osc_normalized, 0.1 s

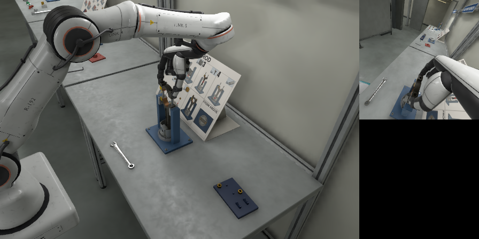R 637 80 243, -30 5 -95, 12 99 1, 52, tips 21 16 177, 21 115 178, 9 64 89, -15 61 79, -31 59 72. Base. Camera 127 -633 778, 49 62 -62, 78 -62 0

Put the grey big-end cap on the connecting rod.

[0.002, -0.001, -0.013, 0.000, 0.000, 0.000, 0.46, 0.000, 0.000, 0.000, 0.000, 0.000, 0.000, 0.000, 0.000, 0.000, 0.000, 0.000, 0.000, 0.000, 0.000, 0.000, 0.000, 0.000, 0.000]
